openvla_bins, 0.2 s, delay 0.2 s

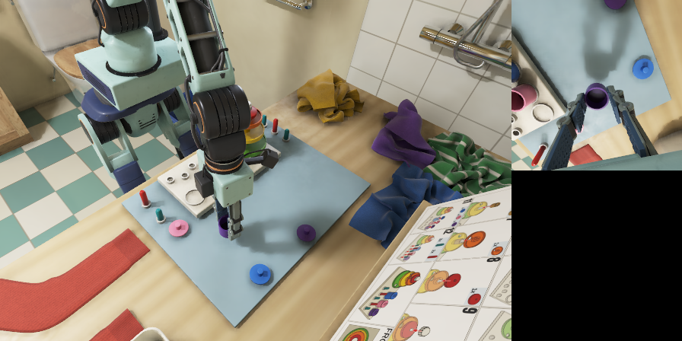R -58 106 652, -3 68 74, 53 64 -56, 40. Base. Camera 634, 4 -68 -74

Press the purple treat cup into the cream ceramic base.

106 105 146 128 128 128 58 128 128 128
